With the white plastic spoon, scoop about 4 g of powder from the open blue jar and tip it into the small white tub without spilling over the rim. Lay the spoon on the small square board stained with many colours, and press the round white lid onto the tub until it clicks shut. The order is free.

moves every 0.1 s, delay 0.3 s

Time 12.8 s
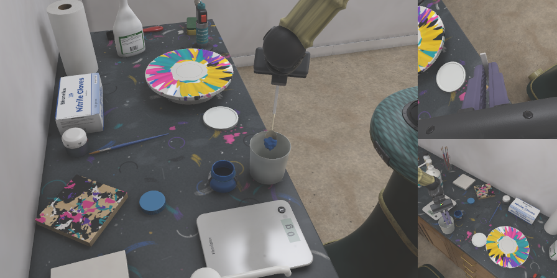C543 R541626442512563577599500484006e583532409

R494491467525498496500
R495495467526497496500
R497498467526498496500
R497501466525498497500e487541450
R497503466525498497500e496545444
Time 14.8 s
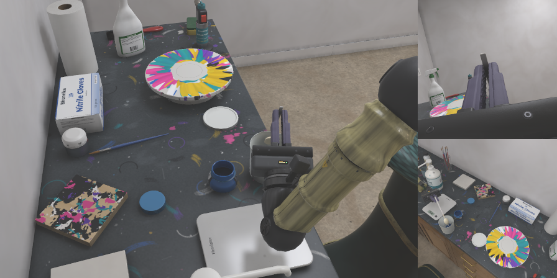C543 R537623402504462592600500496006e572576355

R491477515482504511500e513467513
R487480517479504513500
R484487518478503513500
R480494516478504514500
R477499514478504514500
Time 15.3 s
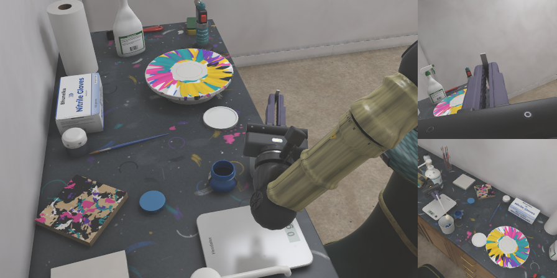C543 R533614407511484598599512490006e577562360

R473505512478504514500
R469511510478504514500
R466516508478504514500
R464520506478504513500
R462525503478503513500
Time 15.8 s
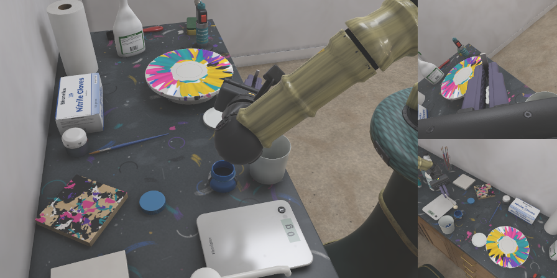C543 R521613414517529594592529474006e573553375

R461530501478503514500
R459534498478504514500
R458537496477504514500
R458541494477504514500
R458543492477504515500
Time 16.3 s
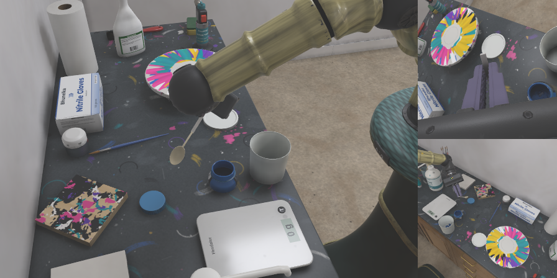C543 R500626416512568573581535454006e563555386

R458546490478504515500
R459548488478503514500
R459549485479503513500
R459548484480503512500
R460544484485502509500
